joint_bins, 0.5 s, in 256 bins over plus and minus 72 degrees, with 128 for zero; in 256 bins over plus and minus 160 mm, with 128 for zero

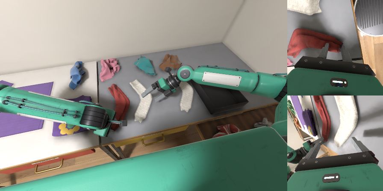R joints 60 59 -80 116 104 -46 34, 480 -132 882, -2 74 -67, 11 -67 -74, 109. L joints 87 32 -120 133 49 -66 -8, 394 84 824, 23 -14 -96, -83 49 -27, 42. Torso joints 631. Base. Head -12 54. Camera 126 -16 1412, 57 -12 -81, -21 -98 0

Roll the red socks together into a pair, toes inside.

128 128 128 128 128 128 128 252 128 127 126 127 127 130 129 86 128 128 128 128 128 128
